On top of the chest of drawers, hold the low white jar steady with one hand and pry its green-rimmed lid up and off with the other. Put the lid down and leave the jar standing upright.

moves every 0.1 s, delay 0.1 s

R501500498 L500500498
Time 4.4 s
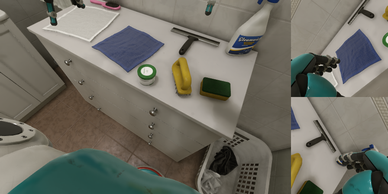C557 R533528321500600500543500590063t510492581i514569582m503570583r492570580l481569568e556505262 L462533323500600500457500410063t510508581i514431582m503430583r492430580l481431568e421527278

Lt500501500i500498500
Lt500505498i500493497m500496498r500498499
Lt500511494i500488493m500490494r500493496l500496498
Lt499514491i500482488m500487492r500487492l499492494
Lt500512490i500489491m500488492r500486491l498488489
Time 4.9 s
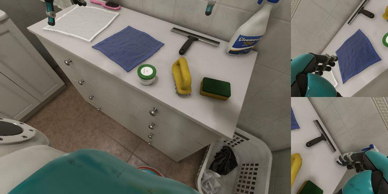C557 R533528321500600500543500590063t510492581i514569582m503570583r492570580l481569568e556506262 L462533323500600500457500410063t510515578i514423579m503424579r492426578l481430567e421527278

Li500492493m500490493r500491494l498488489
Li500496495r500494495
Li500498498m500497498
Ll500498498
Rt500499500i500502500
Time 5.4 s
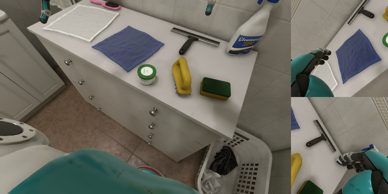C557 R533528321500600500543500590063t510492581i514570582m503570583r492570580l481569568e556506262 L462533323500600500457500410063t510524570i514412570m503412571r492412568l479417554e421527278

Rt500495498i500507497m500504498r500502499
Rt500489494i500513493m500510495r500507496l500504498
Rt500486491i500515490m500514492r500512493l499508494
Rt498488491i500511492m500513491r500513492l498513489
Ri500508493m500509493l499510490
Ri500505495r500507494
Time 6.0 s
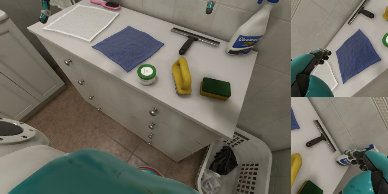C557 R533528321500600500543500590063t509477572i514583575m503585574r492583573l480578560e556506262 L462533323500600500457500410063t510524569i514412570m503412571r492412568l480417554e421527278

Ri500503496m500502498
Rt501499499i500502497l499502497
Rt502500499i500502497
Rt502500499i500502497 Lt500499502i500504503m500504503r500503503l501503504
Ri500502497l499502497 L501502498500500498500t500496504i500506504m500506504r500505504l501504505
Ri500502497 L503506498500499496500t500496504i500506504m500506504r500505504l501504505
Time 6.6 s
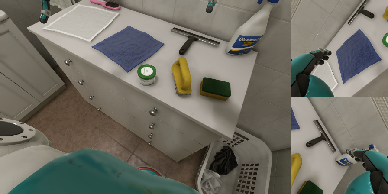C557 R533528321500600500543500590063t510476570i514585573m502588571r492588568l480581557e556506262 L462533323500600500457500410063t510524570i514413571m503413572r492413569l480418555e421527278

Ri500502497 L505512500500498492500i500505504m500506504r500506504l501504504
Ri500502497l499502497 L508517502499496489500i500504503
Ri501502497 L510522502498495486500t500499502
R500499497i501502497 L511524502498495484500t500498502
Ri500502497 L512526503499495482500t500497502i500502501m500501501
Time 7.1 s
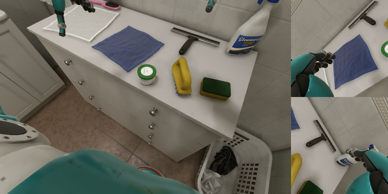C558 R533528321500600500543500590063t510476569i513586573m502588571r492588568l480581556e556506262 L466540324516599499462505408063t510520574i514421576m503421577r492420574l481423561e425543282

Ri500502497 L513526503499494482500t500488505i500507503m500504501
Ri500501497 L513526503498494483500t500499501i500499500m500500499
L513526504498495483500t500501499i500498499m500499499
L513526504499495483500
L512526504499495483500m500499500
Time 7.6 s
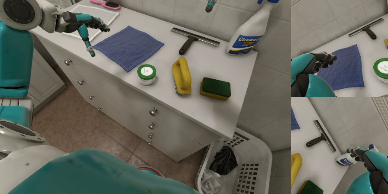C557 R533528321500600500543500590063t510476569i514586571m502588571r492588568l479582556e556505262 L473554327547588499474512404063t510515578i514422577m503422577r492420575l481423561e432562277

L512526503498495483500
L513526503498494482500
L514526503499494482500
Rl500501499 L514526504499495483500
L513526504499495483500
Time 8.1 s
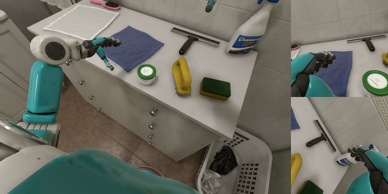C558 R531525321500600500543500590063t510475569i514587570m502588571r492588568l479583555e554503262 L479565330573569502489515402063t510517576i514422577m503421577r492420575l481423561e441573267

L513527503498495483500
L513526503498495484500
L512523503499495485500
L510519502499496487500
L508515502499497489500
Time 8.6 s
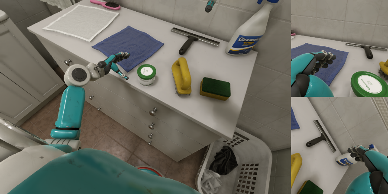C558 R531525321500600500543500590063t510475569i514587570m502588571r492588568l479583554e554503262 L486579333589544508502514401063t510517576i514422577m503421577r492420575l481423561e451580260

L506511501500497492500e507502500
L504507500500498495500e501500500
L502503499
hold
hold
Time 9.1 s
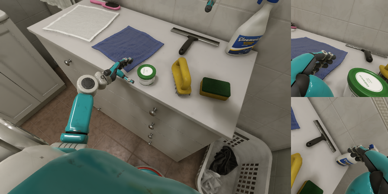C558 R531525321500600500543500590063t510475569i514587570m502588571r492588568l479583554e554503262 L489584334594532511508512401063t510517576i514422577m503421577r492420575l481423561e454581259

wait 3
L500499497
hold
L501498498
hold
hold
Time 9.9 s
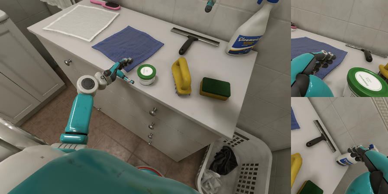C558 R531525321500600500543500590063t510475569i514587570m502588571r492588568l479583554e554503262 L489584334594532511508512401063t510517576i514422577m503421577r492420575l481423561e455581259

L503503498t500498501i500501500r500501501l500501501
L507507498t500490504i500505502m500503501e499500502
L512512498t500496502i500502501m500501500r500501501e499500502
L515515498t500487505i500506503m500504501e504500502
L516514498t501478504i500511504m500506502e506500503
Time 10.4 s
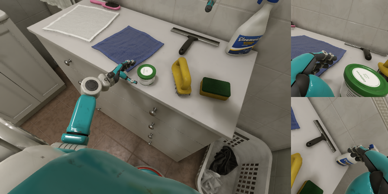C558 R531525321500600500543500590063t510475569i514587570m502588571r492588568l479583554e554503262 L492587333594532511508512401063t510511579i514425578m503423578r492421576l481424562e454581259

L516510499t501478503m500506502e503500505
L512506499t500513495i500493497m500497500
L508503499t499523493i500489496
L505501499t499523493i500490496
Lt500509497i500497499
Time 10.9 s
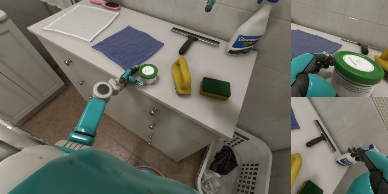C558 R531525321500600500543500590063t510475569i514587570m502588571r492588568l479583554e554503262 L498592334594532511508512401063t510508580i514425579m503424579r492421576l481424562e456581259

Lt500501500
hold
Lt500496502i500507504m500506504r500507504l500505504
L502499499t500488505i500515505m500512504r500513504l500510507
L504499500i500515504m500513503r500513504
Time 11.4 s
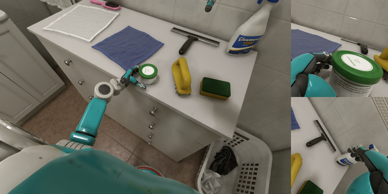C558 R531525321500600500543500590063t510475569i514587570m502588571r492588568l479583554e554503262 L499592334594532511508512401063t510515578i514425579m503425580r492425578l481427564e457581260

L505499500t500491503i500512502m500512501r500511501l501511506
L504499500t500490501i500494499m500506501l501508504e499498505
Lt500495500m500506500r500505500l500504502e497498504
Lt500496501i500508501m500502500r500506500l500504501
Lt501480501i500523501m500508499
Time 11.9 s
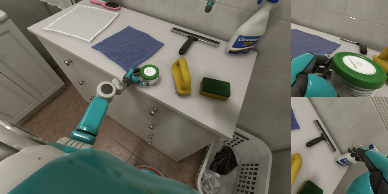C558 R531525321500600500543500590063t510475569i514587570m502588571r492588568l479583554e554503262 L500592334594532511508512401059t510502582i514429582m503438583r492439580l482440572e456581261

Lt502462495i499530498m500512499
Lt503456492i499525497m500512499
Lt503454491i500527495m500514498r500503500l500502500
Lt503454490i500528495r500504500l500504500
Lm501515497
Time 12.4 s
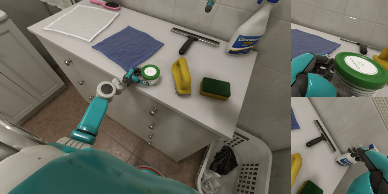C558 R531525321500600500543500590063t510475569i514587570m502588571r492588568l479583554e554503262 L500592334594532511508512401050t510500583i514438583m502441583r492444580l482443572e456581261

R500501498t500502503i500496504m500495504r500495504l501496505 L501498498t502455490r500506500
R498505499501499501500t500504505 L501493498
R496512500501497501500t500504504i500496504m500495504r500495504l501496504 L503488497
R492522502501495501500i500497502m500497502r500497502l501498502 L512484495
R488531504502493502500t500502501 L519485493e505501501
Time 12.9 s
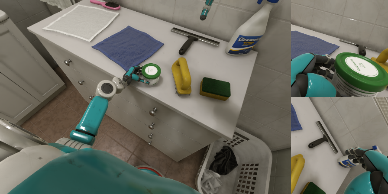C558 R530529322499600501541500591063t510479574i514583574m503583575r492583572l481579559e555504262 L501589334594533511508512401050t509501583i513439583m503442583r491445580l482446572e456581260

R485539506502491503500i500496502m500498501 L519496492e503500502
R483544507502489504500t500512506i500491504m500495502 L514508493e502500502
R482546507503489504500t500501501i501500500m500499500 L507512496
R482545507503489504500t500498499i500503498m500502499 L502510498
R482545507503489504500i500505498m500503499 L501506498
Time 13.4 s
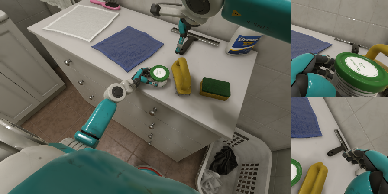C558 R521551326493600504524498597063t510485577i514578577m503579577r492582573l481579560e555515266 L508591331594532511508512401050t509501583i513439583m503442583r491445580l482446572e457581260

R482545507503490503500 L501503498
R484544505502491503500 L500501499
R487541504502493502500e489531504 L500500499
R492536502502495502500e491532502
R496532500501497501500e492532499
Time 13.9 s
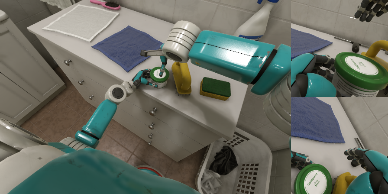C558 R512574330487599506508495600063t510481575i514581575m503582576r492582573l481579560e551530269 L509592331594532511508512401050t510501583i513439583m503442583r491446580l482446572e457581260

R499526499e493526497
R500521498e493519498
R501515498e495513498 L500499498500500500500
R501509498e496510499
R501504498
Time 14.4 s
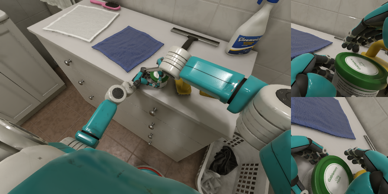C558 R512586331487599506506495600063t510481575i514581575m503582576r492582573l481579560e548542268 L508592331594532511508512401050t510501583i513439583m503442583r491446580l482446572e457581260

hold
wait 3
R500498497
R501498496
hold
hold
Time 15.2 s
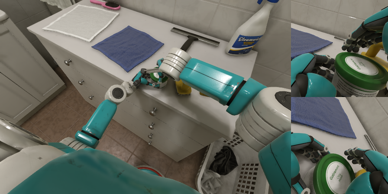C558 R512587330487599506506495600063t510481575i514581575m503582576r492582573l481579560e548543268 L508592331594532511508512401050t510501583i513439583m503442583r492446580l482446572e457581260

R500499498 Lt501455490m500513498
hold
Rt500505503i500490506m500490506r500491506l500492507
R502500499t500512507i500487508m500488507r500489507l501490508
Ri500486506m500487505r500488506l501490508
R501500499t500508504i500494502m500487502r500488503l501489506
Rt500506502i499498501m500499500l500493504
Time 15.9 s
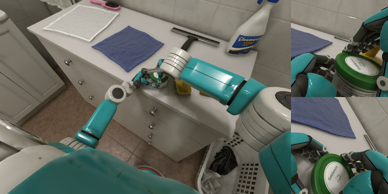C558 R512586331487599507506494600063t510490580i514573581m503571582r492570580l482568568e549543268 L508592331594532511508512401050t510501583i513440583m502442583r492446580l482446572e457581260

Rt500518504i499490503m500498501r500498501l500499501
Rt501536502i499481504m500493501r500496501
Rt502550495i499471504m500486501r501493501
Ri499471503m501485500 Lt500455490i501527495r501505499
Ri499470503m501484500r501491501
Rt499545493
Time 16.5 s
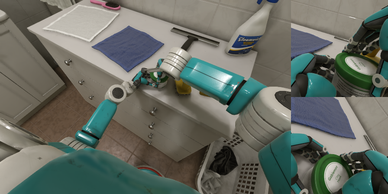C558 R512586331487599507506494600063t512495582i515571581m502571582r491569580l482564570e548543268 L509592332594532511508512401050t510501583i514439583m502442583r492446580l482446572e457581261

Ri498471503
R501500498 L501499499
R501499498
R501498498
R501496498t498545494m502484501r502490501 L500500498
R501494498
R501493498
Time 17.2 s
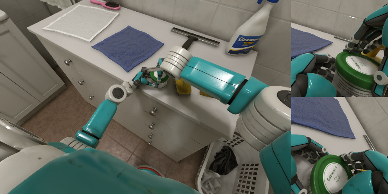C558 R512585331487599506506495600063t512495582i515570582m502571582r491568580l482564570e549543268 L509592331594532511508512401050t510501583i516440583m503442583r492446580l483446572e457581260

R501492498t497545494i498473503
R500493498
R501493498 L500499499
R501493498
R501494498
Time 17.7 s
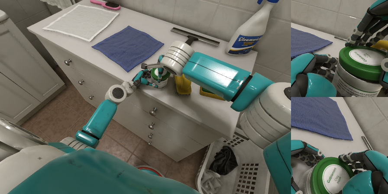C558 R512582331487599506506494600063t509495582i515569582m502571582r492569580l482565570e549541268 L509592331594532511508512401050t510501583i516440583m503442583r493446580l483446572e457581260

R500496498i498475502m502483500r502488502
hold
hold
hold
R500493498t502544494r501488502 Lt500461494i498523497m500511498r500503500
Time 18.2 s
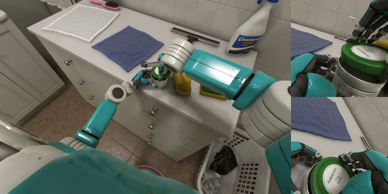C558 R512581331487599506506495600063t508495582i515569582m502571582r492569580l482565570e550540268 L508592331594532511508512401050t510501583i516440583m503442583r493446580l483446572e457581260

R501485497 Lt499483501i499510500m500505500r500501500
R506475494 Lt500501500i500499500m500499500r500499500l500499500
R512469489500501501500t503545495i497475502r501489502 L501499498t500502500i501497500m500497500r500497500
R524475480500502502500 Lt500503499i501495500m500495500r500495500l500496500
R534485472500503504500 Lt499510495i500485495m500481495r500481497l499483494
